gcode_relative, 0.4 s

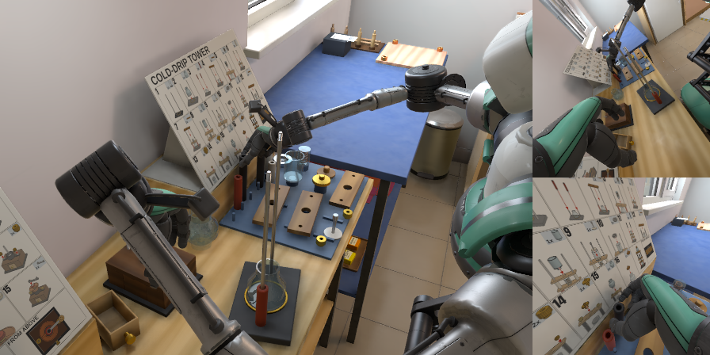R 633 -258 922, 54 20 -82, 35 -94 0, 20, tips 15 22 124, 15 72 125, 7 43 74, -10 40 66, -21 39 59. L 490 298 1100, 0 0 -100, -21 98 0, 66, tips 15 -6 124, 24 -86 125, 6 -87 126, -10 -40 66, -21 -39 60. Base. Camera 186 704 1565, 31 -78 -55, -92 -40 4

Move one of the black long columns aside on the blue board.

T1 G91 G1 X0.0 Y-0.9 Z-0.7 A0.0 B0.0 C0.0 S14.0
T1 M100 (thumb) -0.1 4.2 0.0
T1 M100 (index) 0.0 -6.0 0.1
